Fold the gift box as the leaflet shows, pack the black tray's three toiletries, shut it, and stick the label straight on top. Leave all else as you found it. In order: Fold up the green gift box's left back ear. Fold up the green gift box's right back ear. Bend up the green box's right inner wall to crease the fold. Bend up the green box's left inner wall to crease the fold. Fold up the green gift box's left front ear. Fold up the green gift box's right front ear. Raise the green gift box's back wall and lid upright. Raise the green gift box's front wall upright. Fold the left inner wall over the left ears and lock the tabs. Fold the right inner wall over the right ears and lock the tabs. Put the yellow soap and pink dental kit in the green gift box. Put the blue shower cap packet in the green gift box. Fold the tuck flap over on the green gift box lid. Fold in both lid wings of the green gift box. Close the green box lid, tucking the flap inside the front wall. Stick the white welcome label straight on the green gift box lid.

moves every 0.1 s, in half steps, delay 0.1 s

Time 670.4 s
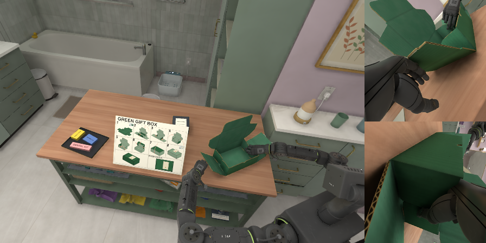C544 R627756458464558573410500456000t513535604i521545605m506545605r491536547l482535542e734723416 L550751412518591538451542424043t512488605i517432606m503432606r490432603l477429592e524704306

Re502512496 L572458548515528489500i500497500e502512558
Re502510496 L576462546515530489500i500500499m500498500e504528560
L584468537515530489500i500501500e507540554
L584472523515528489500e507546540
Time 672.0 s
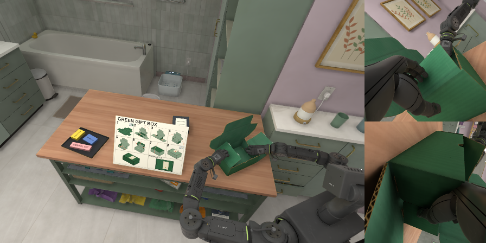C544 R627756458464558573410500456000t513535604i520545605m506545605r491536547l482535542e734724416 L579744426544579543436561453053t512493605i518426605m503428606r490428603l477426592e527719326

L515538510494506505500i500499500
L511528506490502512500i499504501
L508520503485498519500i499505501
L507518502484498521500t500498500i499505501m501500500r500502500l500503500
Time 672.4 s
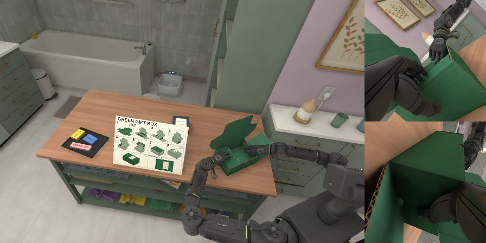C544 R627756458464558573410500456000t513535604i520545605m506545605r491536547l482535542e734724416 L582749428543581540433558454055t512493605i518425605m503426605r490428603l477426592e529722330

L506518503481498521500t501496500m500501500r500504500l500504500
L507518504481498521500t501492500i500504500m500502500
L507518504480498519500i500504500m500503500r500501500l500502500
L507518504478498520500t500494500i500505500m500504500l500502500
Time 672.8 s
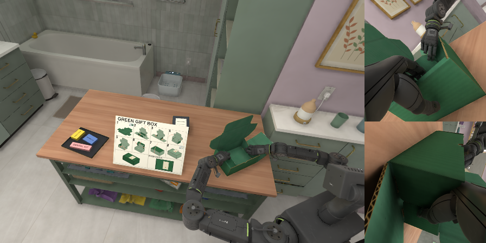C544 R627756458464558573410500456000t513535604i520545605m506545605r491536547l482535542e734724416 L583753428532590531427544447048t513488605i518428605m503427605r490429602l477430592e529716334

L506518503477500522500t500495499i500505500m500505500l500504500
L503518503475500523500t500495499i500505500l500504500
L503518503475500526500t500495499i500505500m500504500r500501500l500504500
L501516504476500528500t501495499i500505499m500505499l500503500e517456544
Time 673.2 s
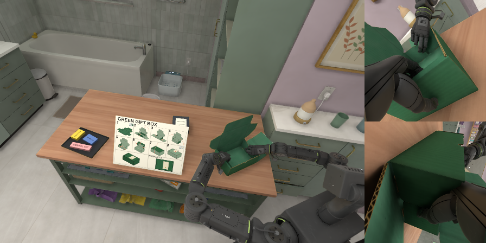C544 R627756458464558573410500456000t513535604i520545605m506545605r491536547l482535542e734724416 L583756428519597517423526442039t513483604i518433605m503431605r490429602l477434592e530710339

L500512506476504528500t501493499i500505499m500505499r500501500l500501500
L500510506478506529500t501492499i500505500m500505500l500501500
L501510507478506529500t500492499i500505500r500501500
L501508507479506528500t500491498i500506499m500504500r500502500
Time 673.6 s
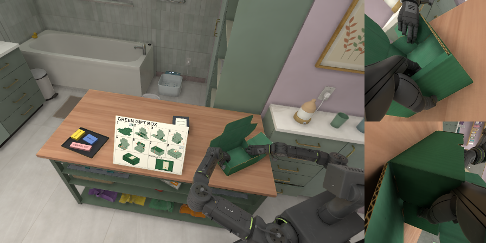C544 R627756458464558573410500456000t513535604i520545605m506545605r491536547l482535542e734724416 L582758428502600502419503442030t514479604i518438605m503436605r490430602l477435592e534703347

L498504504485506519500t500489498i500506499m500505500l500501500
L497500500494508508500t500488497i500506499m500505499r500502500
L494498497501508499500t500488497i500506499m500504499r500502499
L493496496504508493500t499487496i499506499m500505499r500503499l500501500
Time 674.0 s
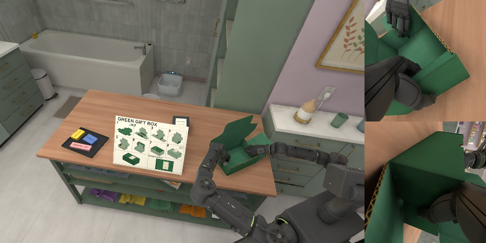C544 R627756458464558573410500456000t513535604i520545605m506545605r491536547l482535542e734724416 L581759428491599494417490446020t514474603i518442604m503440605r490432602l477436592e537700353

L493496496507508490500t499488496i499507499m500505499
L494498497507506488500t499488496i500508498m500505499r500502500
L494500497509504486500t500489496i500508498m500504499r500502500l500501500
L494500497509502486500t500489496i500507498m500503499r500502500
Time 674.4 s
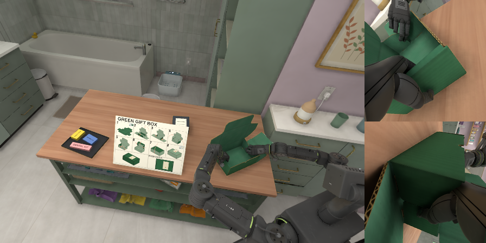C544 R627756458464558573410500456000t513535604i520545605m506544605r491536547l482535542e734724416 L580759428498600499414497449009t514468601i517447604m503445604r490435602l477437592e536702350

L496498496507500488500t500488496i500507498m500503500r500502500l500501500
L497498497506500489500t500489496i500508498m500503500r500503500l500501500
L497500497t500488495i500509497m500505499
Lt501487495i499511497m500506498r500503500l500501500
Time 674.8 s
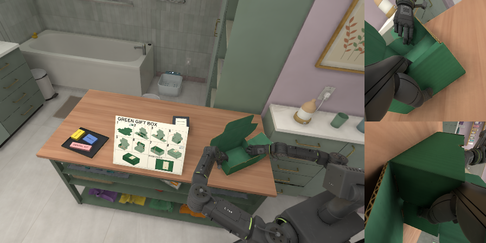C544 R627756458464558573410500456000t513535604i520545605m506544605r491536547l482535542e734724416 L579759427505600503414506450005t514465601i518448604m503446604r490438602l477438592e534706347

L497502497t501486494i499513495m500507497r500503500l500502500
L496502498t501485493m501508497
Lt501484493i500515495m501509497r500503500
Lt501483492i500515494r500503500l500501500
